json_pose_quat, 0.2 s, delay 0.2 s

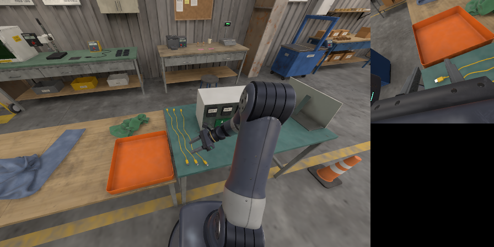R 426 115 173, -10 81 -58, 99 12 0, 55. Base. Head 0 45. Camera 23 153 760, 71 0 -70, 0 -100 0
{"arm": {"position": [0.426, 0.115, 0.173], "rotation": [0.344, -0.587, -0.666, -0.306], "gripper": 0.055}, "base": [0.000, 0.000, 0.000], "head": [-0.001, 0.781]}

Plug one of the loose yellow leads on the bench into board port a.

{"arm": {"position": [0.416, 0.106, 0.159], "rotation": [0.375, -0.481, -0.753, -0.246]}, "head": [0.001, 0.780]}
